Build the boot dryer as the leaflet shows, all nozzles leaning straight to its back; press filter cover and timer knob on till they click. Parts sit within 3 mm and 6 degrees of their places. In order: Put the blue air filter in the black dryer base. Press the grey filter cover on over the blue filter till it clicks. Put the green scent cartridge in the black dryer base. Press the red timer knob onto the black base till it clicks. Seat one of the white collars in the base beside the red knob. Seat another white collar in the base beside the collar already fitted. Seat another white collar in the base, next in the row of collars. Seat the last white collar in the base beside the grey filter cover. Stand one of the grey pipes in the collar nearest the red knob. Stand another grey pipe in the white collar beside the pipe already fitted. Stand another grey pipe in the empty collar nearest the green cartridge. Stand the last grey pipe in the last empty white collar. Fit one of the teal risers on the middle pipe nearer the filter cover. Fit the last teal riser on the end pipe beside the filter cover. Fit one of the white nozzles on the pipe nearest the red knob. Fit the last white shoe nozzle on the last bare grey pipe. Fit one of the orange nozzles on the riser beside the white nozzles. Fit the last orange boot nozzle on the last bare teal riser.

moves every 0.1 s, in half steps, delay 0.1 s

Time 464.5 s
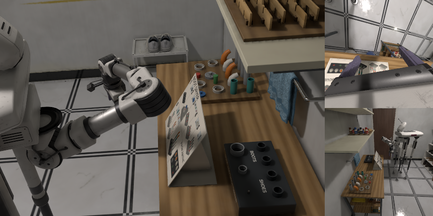C535 R440713556498598518457483589110e482641466

R500494463479526501500e499498504
R499496469484522500500e499498504
R499496475486516499500e499498506
R500496484490512500500
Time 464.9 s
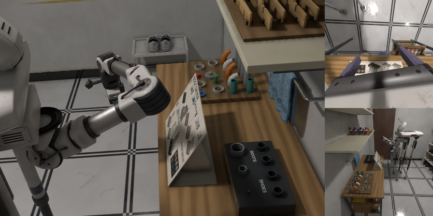C535 R440711548500600503475497597110e482640467

R500498492494506499500
R501500496498502500500
hold
hold
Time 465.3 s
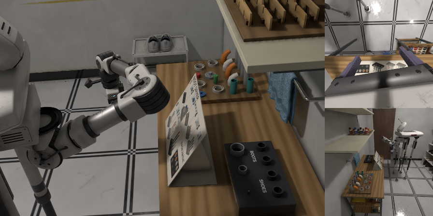C535 R440711547500600501478499598110e481640467

hold
B501501500
B503504500
R500500500 B506508500
B510512500
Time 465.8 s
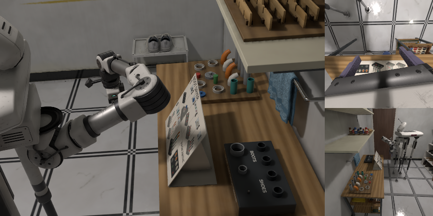C535 R440711548500600501478499598110e482640468

B513516500
B516519500
B518522500
B520526500
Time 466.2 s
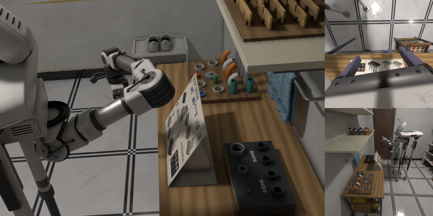C535 R444711556500600501478499598110e485640475

B523529500
B525532500
B527534500
B529536500
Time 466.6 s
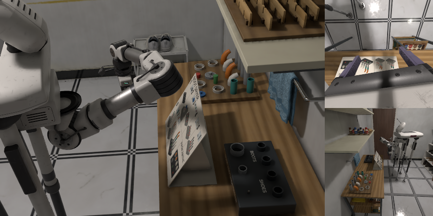C535 R451711570500600501478499598110e492640489

B532538500
B533541500
B534543499
B535544499
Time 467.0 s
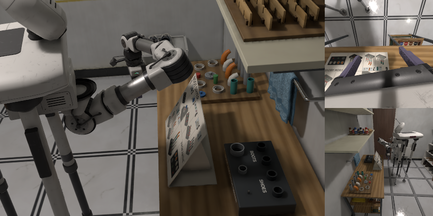C535 R460711589500600501478499598110e501640507

B536545500
B537546500
B537546500
B537546500
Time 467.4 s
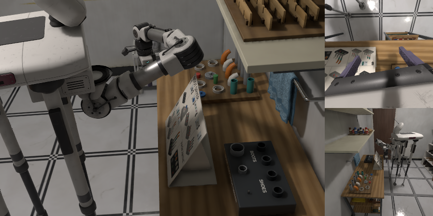C535 R471711611500600501478499598110e511640529

B537547500
B537547500
B537546500
B536544500
